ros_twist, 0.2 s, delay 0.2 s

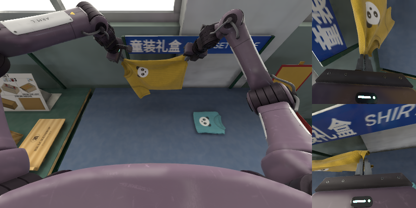R 718 -187 384, 59 14 -80, 0 -99 -17, 2. L 718 208 385, 57 0 -82, -78 31 -55, 3. Base. Head 0 54. Camera 131 0 739, 58 0 -82, 0 -100 0

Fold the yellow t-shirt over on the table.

right_twist: {linear: {x: -0.080, y: -0.001, z: -0.042}, angular: {x: 0.01, y: 0.10, z: 0.00}}
right_gripper: {position: 0.000}
left_twist: {linear: {x: -0.080, y: -0.001, z: -0.039}, angular: {x: 0.00, y: 0.00, z: 0.00}}
left_gripper: {position: 0.005}
cmd_vel: {linear: {x: 0.000, y: 0.000}, angular: {z: 0.00}}
head: {pan: 0.00, tilt: 0.00}
